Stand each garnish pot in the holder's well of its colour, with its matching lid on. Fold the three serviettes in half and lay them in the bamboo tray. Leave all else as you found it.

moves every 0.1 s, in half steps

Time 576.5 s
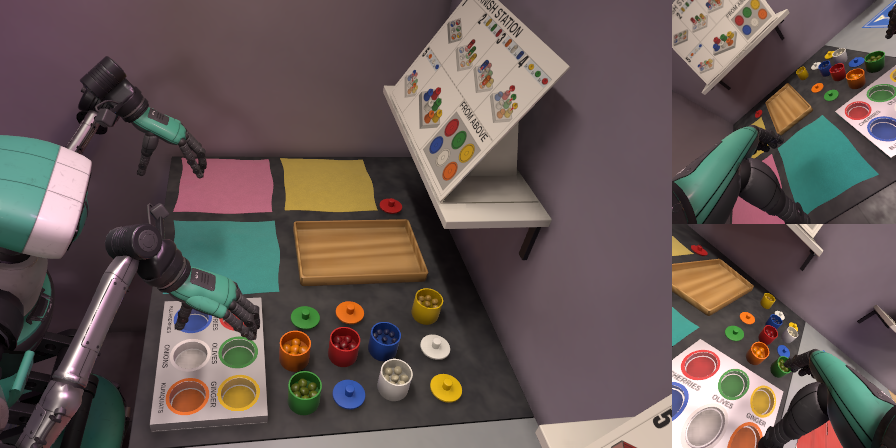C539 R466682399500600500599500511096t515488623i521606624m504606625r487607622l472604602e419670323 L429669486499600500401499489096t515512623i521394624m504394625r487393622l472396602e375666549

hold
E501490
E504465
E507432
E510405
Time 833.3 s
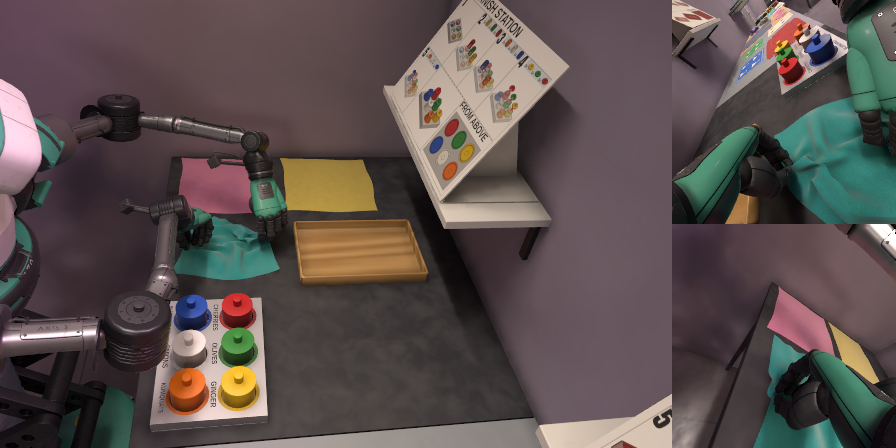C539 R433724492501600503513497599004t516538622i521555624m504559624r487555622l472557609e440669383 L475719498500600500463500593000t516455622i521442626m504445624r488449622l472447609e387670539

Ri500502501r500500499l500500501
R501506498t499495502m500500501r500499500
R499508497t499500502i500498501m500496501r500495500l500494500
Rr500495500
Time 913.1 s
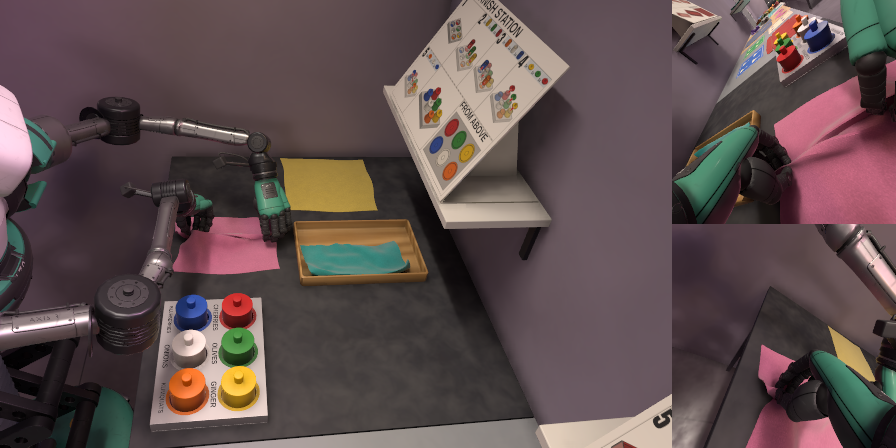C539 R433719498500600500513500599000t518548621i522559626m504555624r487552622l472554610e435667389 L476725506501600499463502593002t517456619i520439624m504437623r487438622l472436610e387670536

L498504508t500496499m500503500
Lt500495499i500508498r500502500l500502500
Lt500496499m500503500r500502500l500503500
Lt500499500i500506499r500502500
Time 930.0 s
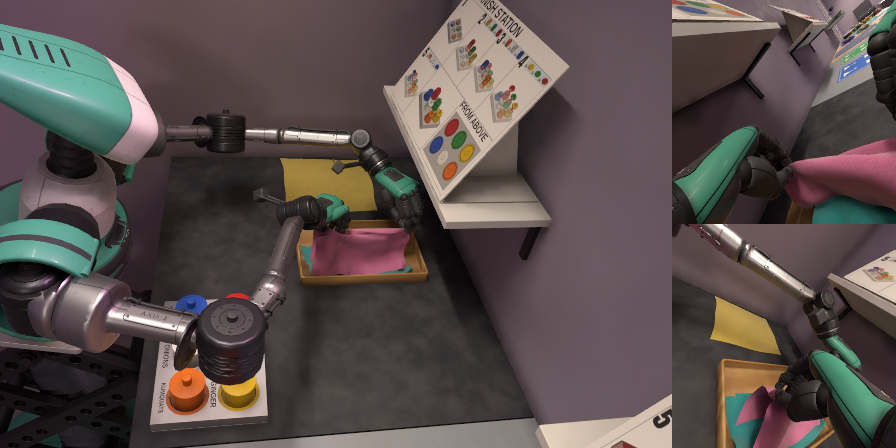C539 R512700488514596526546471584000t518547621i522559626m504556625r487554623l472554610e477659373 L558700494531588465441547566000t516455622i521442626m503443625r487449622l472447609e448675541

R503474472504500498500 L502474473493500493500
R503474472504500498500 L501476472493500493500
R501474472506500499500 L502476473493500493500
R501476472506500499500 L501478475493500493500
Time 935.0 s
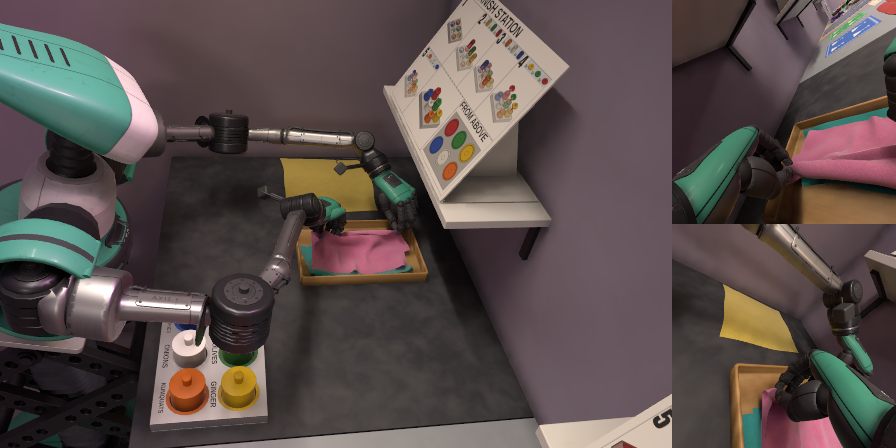C539 R511714503509598517547480586000t518547621i522559626m504556625r487554623l472553610e478663391 L556714509520596479436529571000t516455622i521442626m503443625r487449622l472447609e450674539

R493514526497500501500 L498514522504500505500
R496514526 L498516522506500506500
R496512526499500502500 L498514522507500504500
R496510518 L498510518
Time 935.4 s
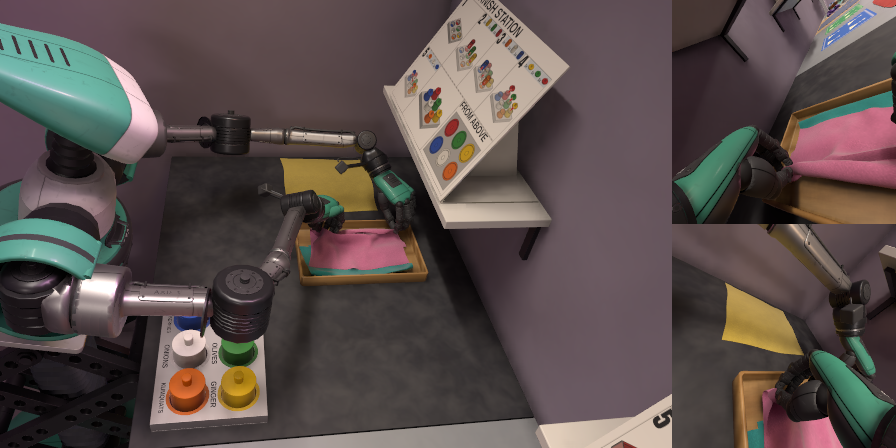C539 R510717508508598516546482587000t518547621i522559626m504556625r487554623l472553610e477664397 L556718513516597482436524573000t516455622i521442626m503443625r487449622l472447609e452673537

R496508514 L499508513503500502500m501506498
hold
R499502502
Li499514495l500501500
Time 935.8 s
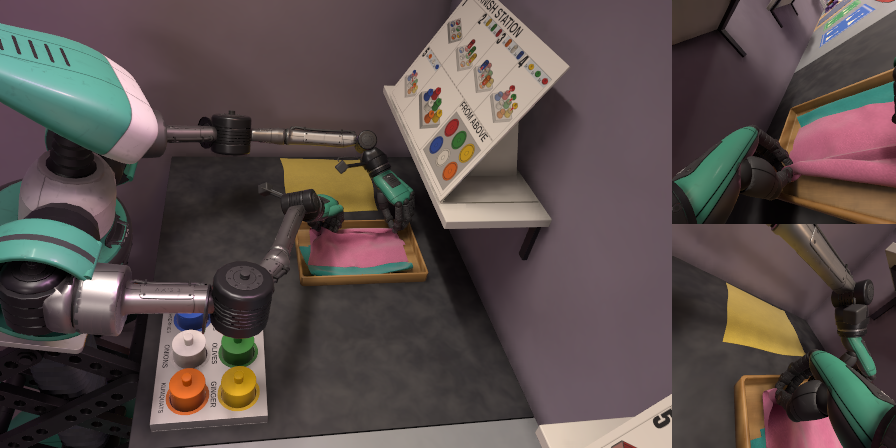C539 R510718510508598516546482587000t518547621i522559626m504556625r487554623l472553610e477665399 L556719515515597483435523573000t516456622i521442626m504444625r487449622l472447609e452673536

hold
hold
Rt499503498i499491497m501499499r500502499l500504500 Lt500493497i500508496m500502498r500496500l500496500
Rt498490502i499500499m500506500r500508499l500509500 Lt499506501i500499499m500495499r500491500l499490500
Rt497481503i500507499m500510500r501508499l500513500 Lt499516503i500492500m500491500r500486500l500486500
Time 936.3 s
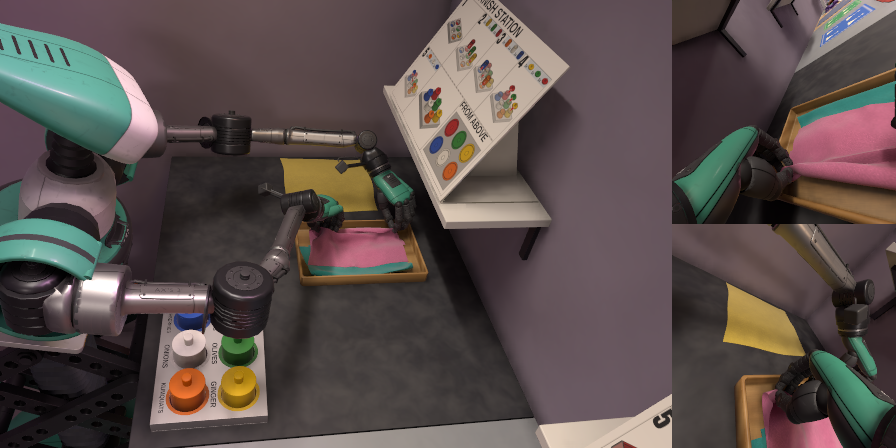C539 R510719510508598516547482587001t516543622i521558625m504559624r487558622l472559610e477665399 L556719515516597483435523573001t516458622i521442625m504441625r487443621l472441610e452673536

Rt498481504i500509500m500510501r501509499l501508500 Lt499518502i500491500m500490500r500491500l500492500
Rt499487502m500506501r501507500l501507500 Lt499513502m500494501r500492500l501493500
Rt500495500i500502500r500505500 Lt500505500
Rt500499500
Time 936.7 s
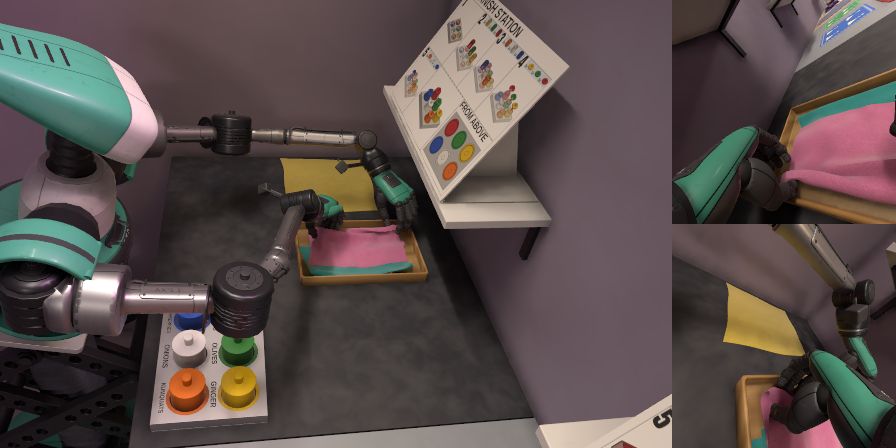C539 R510719510508598515547482587024t515527624i521566625m504566625r488567621l473568610e477665399 L556719515516597483435523573025t515473624i521433625m504433626r487433622l473432610e452673536

Lt500499500
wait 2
R500496500
R498492499i500501500l500501500 L500498500
R498488499 L500494500
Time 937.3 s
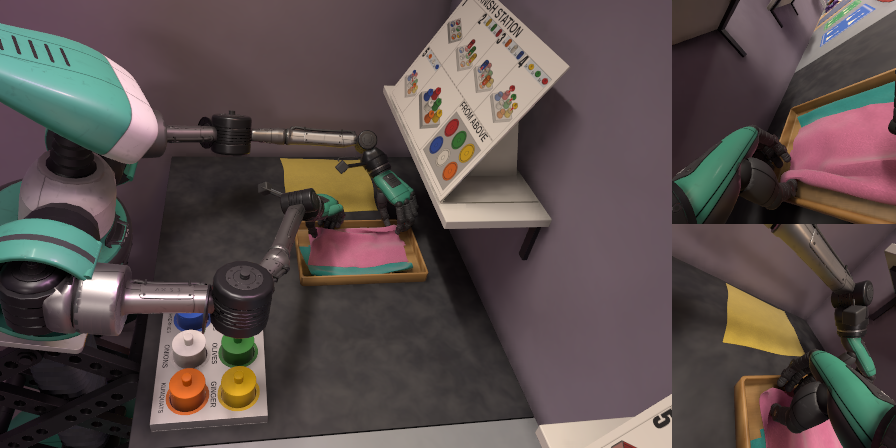C539 R509718510508598515547482587024t515527625i521566625m504566625r488567621l473569610e477664398 L556719515515597483435523573024t515473624i521433625m504433626r487433622l473432610e452673536

R498484499t500499500m500501500r500501500 L498490499t500501500l500499500
R498480499 L498488499498500499500
R499478497i500501500m500502500r500502500l500501500 L498486499m500499500r500499500l500499500
R496476491t500499500m500501500r500501500 L498484499498500499500
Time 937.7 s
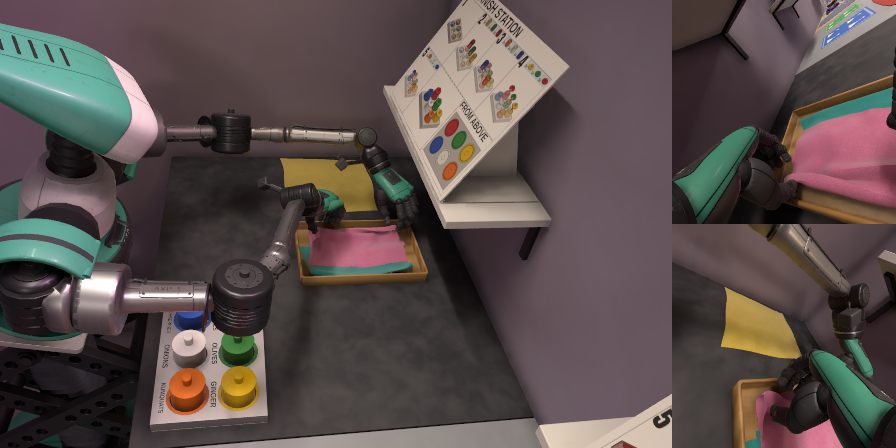C539 R509714509508598516547482587026t515526625i521567625m504568625r488568621l473570610e477663398 L556716515516597483435524573025t515473624i521433625m504433626r487433622l473431610e452672537

R492474483500502500500t500498500i500502500m500501500r500501500l500502500 L496482500498500499500t500502500i500498500m500498500r500498500l500498500e493490515
R489472472m500501500r500501500 L493480500497498498500
R484468465500502500500t500498500i500502500m500502500r500502500l500502500 L489476503496496495500t500502500i500497500m500498500r500498500l500497500
R481466455500504500500 L485472502494494494500t500502500m500498500r500498500
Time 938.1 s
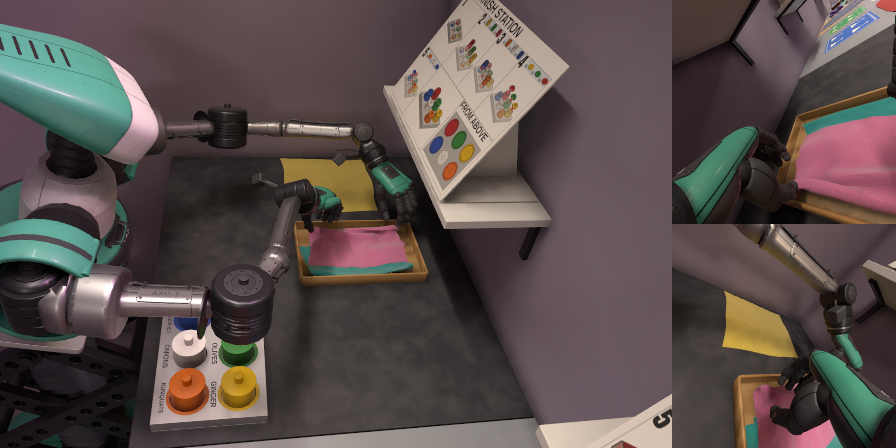C539 R507708503509598516548482586030t515524625i521569625m504570625r488570622l473572610e478660392 L554712515518596481435527571030t515475624i521431625m504431626r487430622l473428610e449671541

R476464448t500498500i500502500m500502500r500502500l500502500 L479468504493492493500t500502500i500498500m500498500r500498500l500498500
R474462439498504499500 L473464502491490492500t500504500i500497500m500496500r500496500l500496500
R473462437497504501500i500502500m500502500r500502500l500502500 L472460504490488489500t500502500m500498500r500498500l500498500
R478468444m500501500r500501500 L475466503492490490500t500504500i500497500m500497500r500497500l500497500
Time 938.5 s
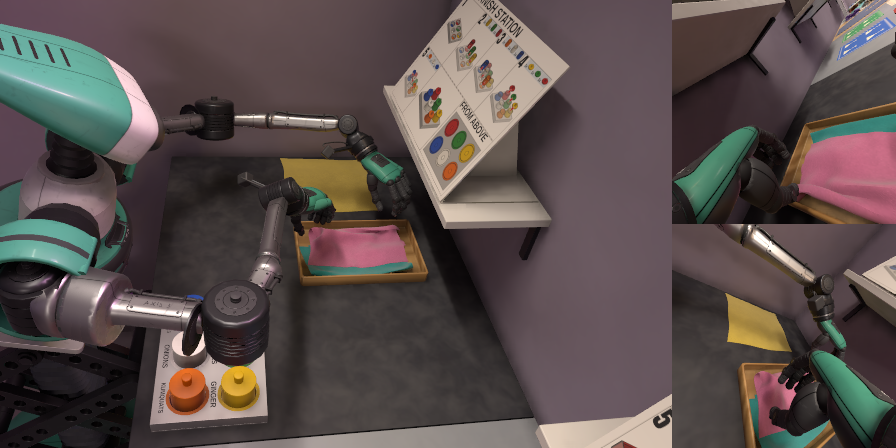C539 R501700491510598515551482584034t514523625i521571625m504572625r487572622l473574610e478656379 L549704516526594477431535564036t515478624i521428625m504428626r487427622l472425610e440672551

R483476459499502502500 L482478503494492494500r500498500
R492488479 L491490499
hold
L500498500
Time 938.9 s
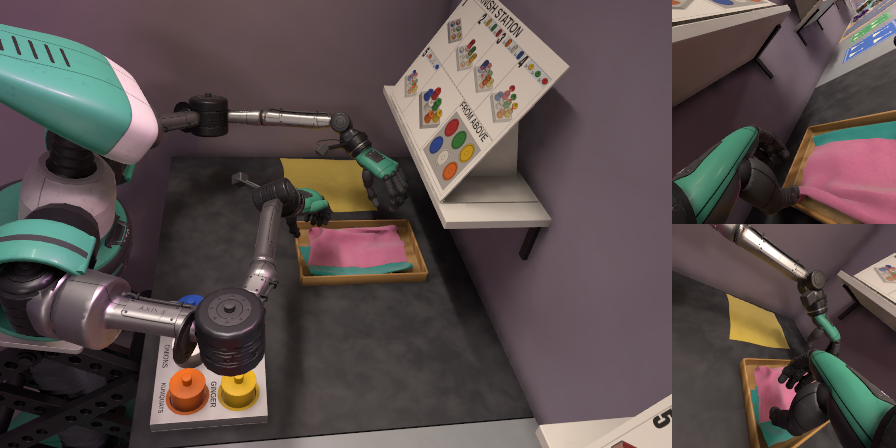C539 R500698487509598515551482584034t514523625i521572625m504572625r487572622l473574610e477654374 L548702516528593476430537561040t515481624i521426625m504426626r487425622l472424610e436672554

hold
R497498501
hold
R496496491t501499500 L499500502500498500500t500501500i500498500m500498500r500498500l500498500
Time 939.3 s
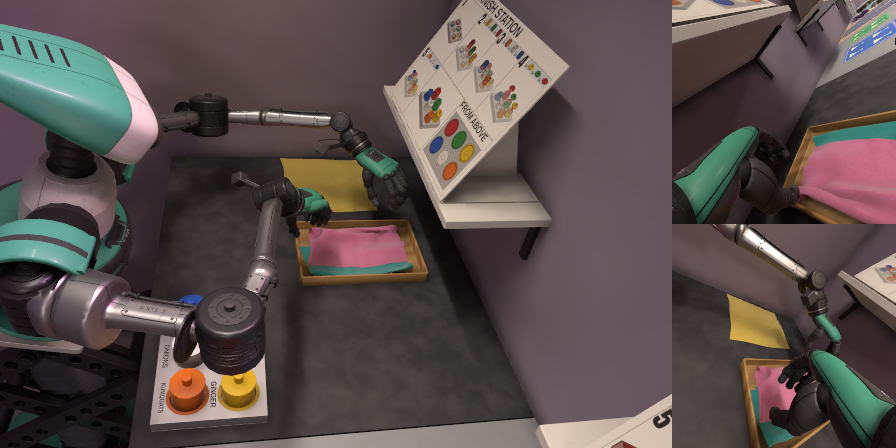C539 R500698487509598515551483584034t514523625i521572625m504572625r487572622l473574610e477654374 L548702516528593475430537561040t515481624i521426625m504426626r487425622l472424610e436672554

R493492477500502500500 L496500502502496501500
R488484458499504502500t500498500i500501500m500501500r500501500l500501500 L494500506502492501500t500504500i500495500m500496500r500496500l500495500
R484478441499506502500 L492500509502488504500
R481478432497506501500t500498500i500502500m500502500r500502500l500502500 L489502510504486505500t501505500i500496500m500496500r500496500l500496500
